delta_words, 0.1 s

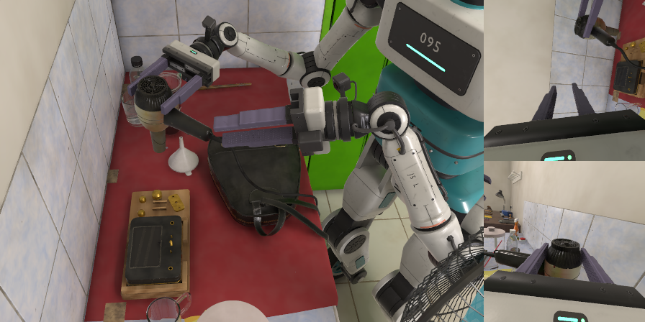R -189 634 805, -57 7 -82, -82 -9 56, 81. L -22 536 590, -97 23 10, 25 93 25, 40. Base. Camera 982, 1 72 70, 100 -1 0

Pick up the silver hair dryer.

R left 13 up 3 near 48 tipnear 10 cw 1 tipleft 1 close 10 L right 0 tipaway 0 B500500500
